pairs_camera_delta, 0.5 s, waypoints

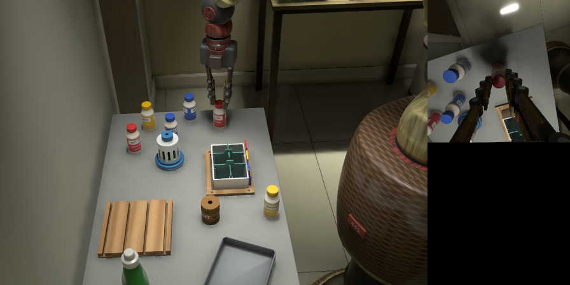R 17 -125 1368, 2 75 66, 98 13 -17, 25. Base. Camera 914, -2 -75 -66

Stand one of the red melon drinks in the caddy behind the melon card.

position x=-1 y=-19 z=-24 rotation rx=+0.3 ry=+0.1 rz=+0.6 grip=-6 | base forward=+0 left=+0 turn_left=+0.0
